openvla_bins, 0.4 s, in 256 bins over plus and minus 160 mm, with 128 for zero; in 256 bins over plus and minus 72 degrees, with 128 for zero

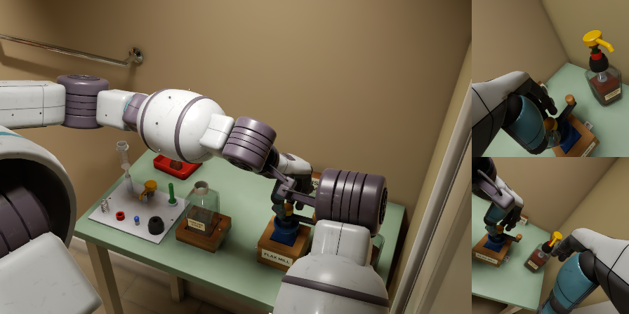R 203 166 858, 0 78 62, 57 -51 65, 119, tips 21 -14 152, 30 130 154, 6 130 155. L 119 111 1067, 0 79 61, -68 44 -58, 28, tips 21 -33 153, 34 -82 154, 9 -81 155. Camera 918, 0 -78 -62

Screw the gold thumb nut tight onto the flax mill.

128 128 128 128 128 128 255 128 128 128 128 128 128 128 128 128 128 128 128 128 127 127 47 128 126 128 128 130 128 128 128 128
